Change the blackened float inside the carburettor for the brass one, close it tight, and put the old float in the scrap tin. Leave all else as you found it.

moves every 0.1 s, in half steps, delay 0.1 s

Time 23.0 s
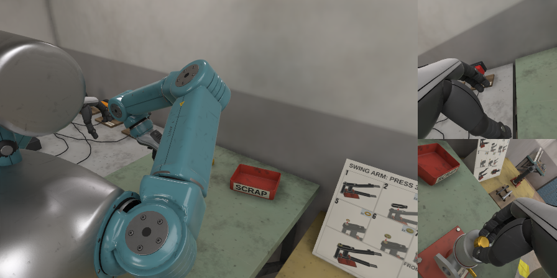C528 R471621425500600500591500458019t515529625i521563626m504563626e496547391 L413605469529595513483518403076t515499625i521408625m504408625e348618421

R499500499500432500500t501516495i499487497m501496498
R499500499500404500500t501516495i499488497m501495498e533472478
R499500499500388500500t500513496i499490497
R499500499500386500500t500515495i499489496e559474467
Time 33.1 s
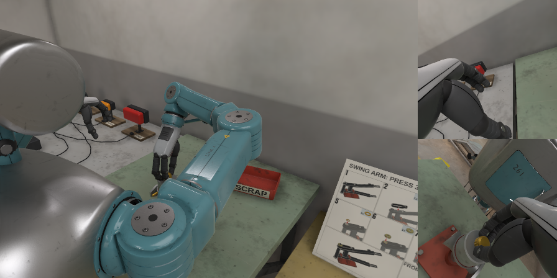C528 R471620425499600500459499409016t516531624i522562625m505563625e516571391 L413605469529595513483518403076t515499625i521408625m504408625e348617421

Rt500510497i499494498m500496498
R497500500501506499500t500502500i500499500m500499500
R497500500501520499500t500499500i500501500m500501500
R500498500500538497500t500499500i500502500m500502500
R500500500500568497500t500499500i500502500m500503500e552492468
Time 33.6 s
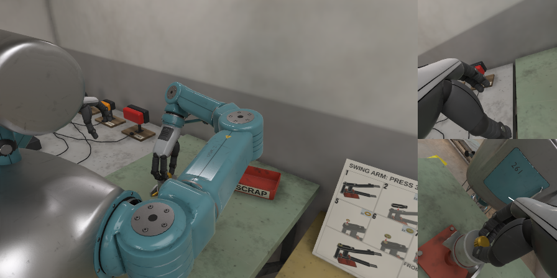C528 R471620425499600500453500412019t516529624i522563625m504563625e518572390 L413605469529595513483518403076t515499625i521408625m504408625e348617421

R501500499501598499500t500498500i500502500m500503500
R501500499500612500500t500496500i500505500m500504500
R500500497499616501500e581484430
R499500499500616500500i499503500
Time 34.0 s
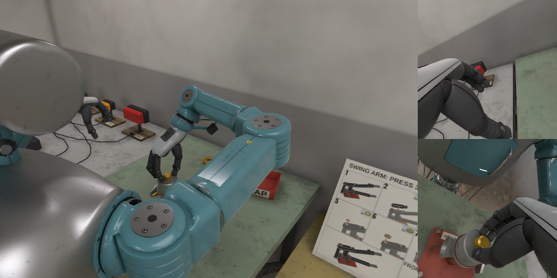C528 R471620425501600501410501456024t516527624i522566625m504567625e531571381 L413605469529595513483518403076t515499625i521408625m504408625e348617421

R499498499501612501500m500501500
R499498499501600501500e531440444
R500500500501588501500
R500500500501580501500e495424469
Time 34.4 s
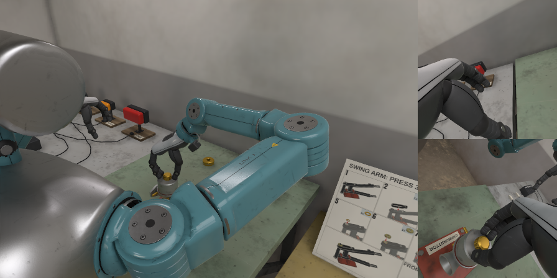C528 R471620424501600500406501533029t516525624i521569625m504569625e542562367 L413605469529595513483518403076t515499625i521408625m504408625e348617421

R499502499501574501500
R499500499499570501500e483452493
R497498497499568501500e495494503
R499500501500576500500e500526518
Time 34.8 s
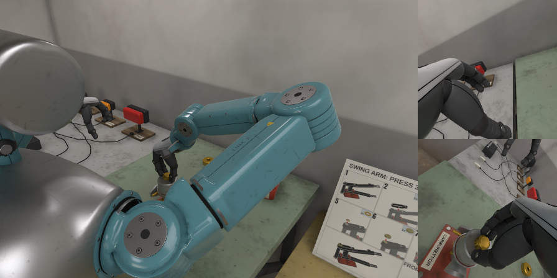C528 R471621424501600500436500577029t516525624i521569625m504569625e540548363 L413605469529595513483518403076t515499625i521408625m504408625e348617421

R499498504501590501500e485526535
R499498504501602501500
R497498503500610500500
R497500503501614499500e411478571
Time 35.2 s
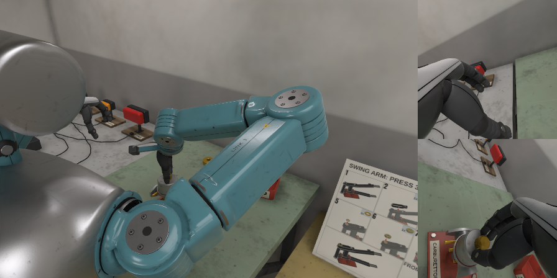C528 R471620424499600500494500600029t516525624i521569625m504569625e536552369 L413605469529595513483518403076t515499625i521408625m504408625e349618421

R500500503501614499500
R500500503499614499500e400478556
R501500501499616499500
R500500500499616499500e416500541
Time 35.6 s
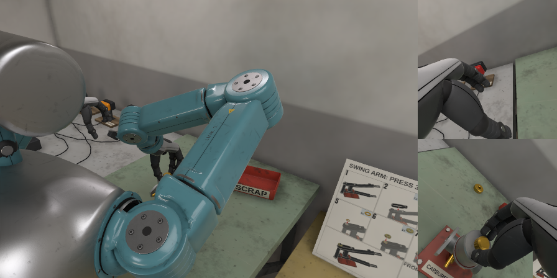C528 R470620425499600500569500573029t516525624i521569625m504569625e518548383 L413605469529595513483518403076t515499625i521408625m504408625e349618421

R500502500499616499500
R500502500499616499500e433504524
R501500499499614499500e433488513
R500498500500592500500
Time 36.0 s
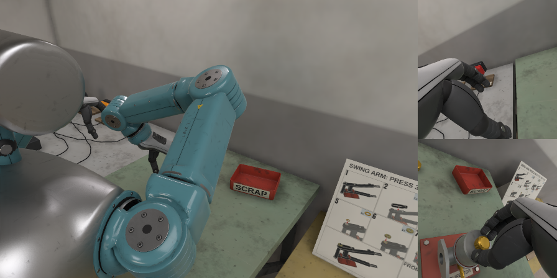C528 R471620425500600500600500507029t516525624i521569625m504569625e503549390 L413605469529595513483518403076t515499625i521408625m504408625e348617421

R499498501500548500500
R501500501500514500500
hold
hold
